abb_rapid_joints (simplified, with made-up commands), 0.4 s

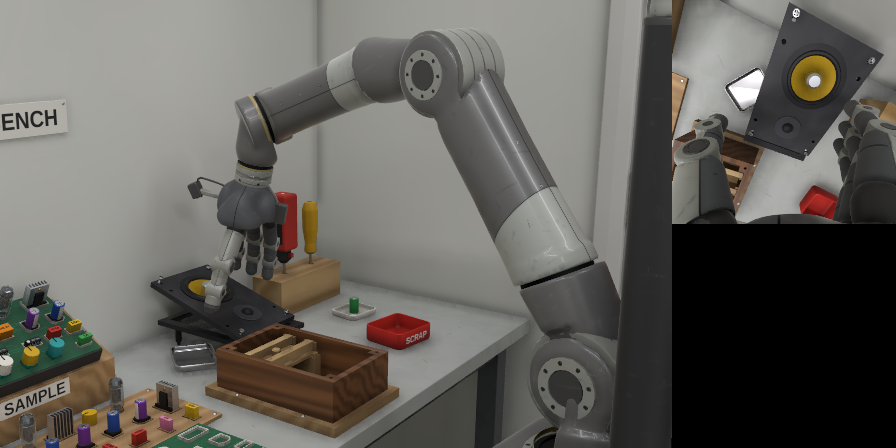R joints 2 28 -4 81 -12 69 34, 719 -39 922, 22 5 -97, 46 -88 5, 152, tips 0 -90 176, 30 88 178, 0 88 178, -30 87 178. Torso joints 573. Base. Camera -342 869 1341, 66 -72 -23, -74 -68 1
MoveAbsJ [2.1,28.0,-4.3,81.0,-11.5,69.2,33.9], v10, fine, tool0;
g_MoveTo 152.3;
Set_thumb [0.0,-89.9,176.1];
Set_index [30.3,87.7,177.9];
Set_middle [0.0,87.9,177.9];
Set_ring [-30.3,87.3,177.9];
Set_torso [573.0];
Set_base [0.0,0.0,0.0];

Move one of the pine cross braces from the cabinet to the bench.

MoveAbsJ [4.4,17.9,1.0,95.3,-15.5,67.5,7.8], v300, fine, tool0;
Set_thumb [0.0,-89.7,176.2];
Set_index [30.3,87.7,178.0];
Set_middle [0.0,87.8,178.0];
Set_ring [-30.3,87.6,178.0];
